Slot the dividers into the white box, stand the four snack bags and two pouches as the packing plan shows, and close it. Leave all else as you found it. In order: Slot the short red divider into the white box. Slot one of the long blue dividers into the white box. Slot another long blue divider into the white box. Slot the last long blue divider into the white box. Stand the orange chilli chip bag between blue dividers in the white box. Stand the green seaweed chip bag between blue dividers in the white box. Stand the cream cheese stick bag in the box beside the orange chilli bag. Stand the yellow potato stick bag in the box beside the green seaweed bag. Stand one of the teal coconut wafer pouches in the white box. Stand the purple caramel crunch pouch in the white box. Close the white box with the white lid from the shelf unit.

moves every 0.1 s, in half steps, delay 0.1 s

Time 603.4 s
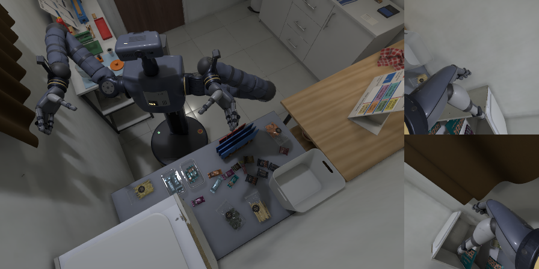C565 R371653338569504428428500430096t515488623i521606624m504606625r487607622l472604602e325669461 L509649334467495406409477533096t515512623i521394624m504394625r487393622l472396602e565693391

hold
R500494500 L500494500
R500482500e500482500 L500482500e500482500
R500466500e500464500 L500466500e500466500
R500454500e500454500 L500454500e500454500
R500446502e504454500 L500446500e498452496
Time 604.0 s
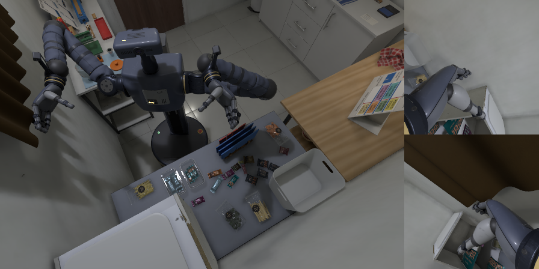C565 R371648338569504428428500430096t515488623i521606624m504606625r487607622l472604602e325665461 L509644333467495406409477533096t515512623i521394624m504394625r487393622l472396602e565689391

R498452502e502458500 L500452500e498456498
R498458500e500460500 L500458500e500458500
R500460500e500458500 L500460500e500458500
R500462500e498458500 L500462502e502460502
R500474500e496466500 L500474502e504468506
